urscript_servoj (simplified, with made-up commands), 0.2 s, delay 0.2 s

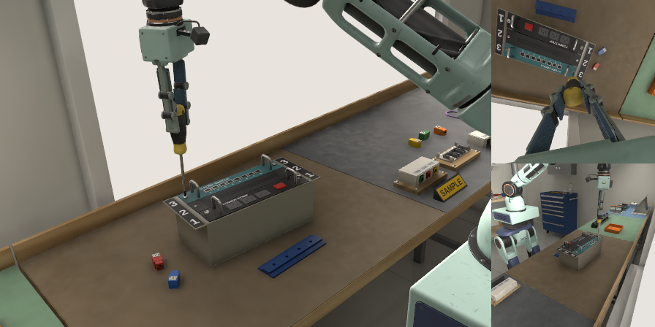R joints -24 50 -34 53 26 82 -30, 658 108 289, 0 1 -100, -47 88 1, 31. Torso joints 453. Base. Camera -154 602 639, 70 -57 -44, -65 -76 -6
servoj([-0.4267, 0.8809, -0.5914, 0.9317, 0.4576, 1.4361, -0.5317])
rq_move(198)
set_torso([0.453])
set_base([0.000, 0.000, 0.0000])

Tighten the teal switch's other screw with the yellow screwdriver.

servoj([-0.4915, 0.9358, -0.7630, 0.9131, 0.5977, 1.4788, 0.3746])
rq_move(255)
set_torso([0.452])
set_base([0.000, 0.000, -0.0001])
